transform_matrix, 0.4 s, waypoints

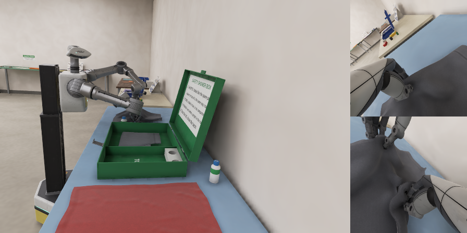R 513 -15 16, -4 0 -100, 99 14 -4, 2, tips 18 46 131, 25 63 134, 6 65 134, -11 62 132. L 568 153 78, -1 -8 -100, -20 -98 8, 0, tips 19 -50 130, 20 -66 135, 6 -65 134, -11 -61 132. Base. Camera 147 -1758 557, 38 89 -26, 92 -37 8
right matrix: -0.139 0.990 -0.035 0.513 0.990 0.139 -0.005 -0.015 0.000 -0.035 -0.999 0.016; gripper: 0.002; thumb: 0.018 0.046 0.131; index: 0.025 0.063 0.134; middle: 0.006 0.065 0.134; ring: -0.011 0.062 0.132
left matrix: 0.980 -0.200 -0.014 0.568 -0.201 -0.976 -0.080 0.153 0.002 0.081 -0.997 0.078; gripper: 0.000; thumb: 0.019 -0.050 0.130; index: 0.020 -0.066 0.135; middle: 0.006 -0.065 0.134; ring: -0.011 -0.061 0.132
base: 0.000 0.000 0.000

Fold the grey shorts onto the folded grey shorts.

right matrix: -0.141 0.990 -0.028 0.509 0.990 0.141 -0.005 -0.015 -0.001 -0.029 -1.000 0.014; gripper: 0.000; thumb: 0.022 0.078 0.112; index: 0.021 0.040 0.124; middle: 0.005 0.053 0.129; ring: -0.011 0.059 0.132
left matrix: 0.980 -0.201 -0.009 0.568 -0.201 -0.977 -0.067 0.152 0.005 0.067 -0.998 0.078; thumb: 0.022 -0.078 0.112; index: 0.021 -0.041 0.124; middle: 0.006 -0.054 0.129
base: 0.000 0.000 -0.001
